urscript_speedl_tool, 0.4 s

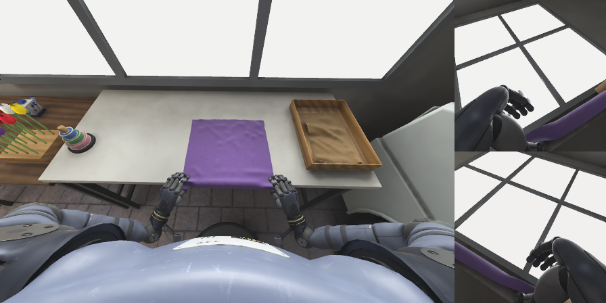R 188 620 222, -38 34 86, -14 -94 31, 51, tips 15 13 124, 21 80 125, 4 80 125, -13 81 122, -27 83 109. L -174 619 231, 43 33 84, -16 94 -30, 51, tips 15 -13 124, 21 -79 125, 4 -80 125, -13 -81 122, -28 -82 109. Base. Head 3 58. Camera 639, 0 85 53, 100 0 0

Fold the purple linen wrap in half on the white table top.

speedl(in_tool([0.002, -0.008, 0.000, 0.00, 0.00, 0.00]), a=5) # right
rq_move(151) # right
set_thumb([0.000, 0.011, 0.000]) # right
set_index([0.000, -0.017, 0.000]) # right
set_middle([0.000, -0.017, 0.000]) # right
set_ring([0.000, -0.017, 0.000]) # right
set_little([0.000, -0.015, 0.000]) # right
speedl(in_tool([0.001, 0.009, 0.000, 0.00, 0.00, 0.00]), a=5) # left
rq_move(150) # left
set_thumb([0.000, -0.012, 0.000]) # left
set_index([0.000, 0.014, 0.000]) # left
set_middle([0.000, 0.017, 0.000]) # left
set_ring([0.000, 0.018, 0.000]) # left
set_little([0.000, 0.016, 0.000]) # left
set_base([0.000, 0.000, 0.000])
set_head([0.00, 0.00])
